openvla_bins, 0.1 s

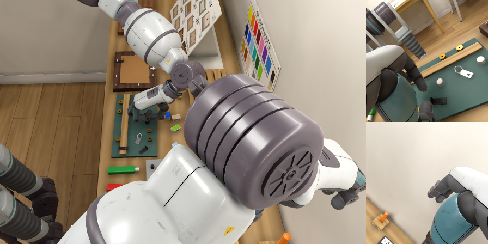R 146 114 497, -4 64 76, 94 -24 25, 119, tips 21 -14 152, 30 130 154, 6 130 155. L -122 -6 1249, -9 65 75, 98 -6 17, 10, tips 24 -37 133, 26 -80 135, 9 -54 92. Base. Camera 988, 4 -64 -76

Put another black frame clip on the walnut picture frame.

128 128 128 128 128 128 255 128 128 128 128 128 128 128 128 128 128 128 130 128 128 128 22 128 128 128 128 128 128 128 128 128 128 128 128
